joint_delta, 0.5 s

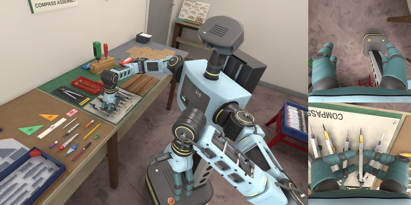R joints 44 58 -43 112 70 -103 -4, 437 -275 13, 0 0 -100, 68 73 0, 12, tips 19 -14 109, 19 14 109, -19 15 109, -19 -14 109. L joints 91 72 -62 121 106 -115 142, 369 290 208, 0 0 -100, 0 -100 0, 112, tips 19 66 131, 19 -66 131, -19 -66 131, -19 66 131. Torso joints 598. Base. Camera 597 520 731, -37 -69 -62, -91 39 11

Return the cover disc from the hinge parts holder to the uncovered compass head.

R391757591551640617401501t500500500i500500500m500500500r500499500 Li500500500 B500500500
